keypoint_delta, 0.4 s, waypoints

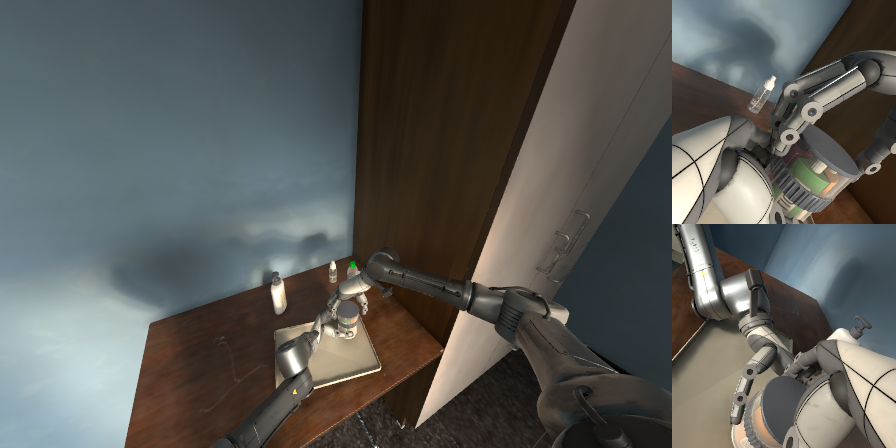R 44 640 532, 2 100 -1, -100 2 1, 82, tips 11 2 134, 25 100 135, 7 100 135, -11 101 132. L 37 698 536, 91 34 23, 24 0 -97, 61, tips 12 -12 134, 25 -88 135, 6 -90 135, -11 -88 131. Base. Camera 743, 0 48 87, 100 0 0

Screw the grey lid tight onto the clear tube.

R500498502473501579527498425t500500500i500500500m500501500r500500500 L500499500496501514504501485t501460491i499519497m501515497r500506499 B500500500
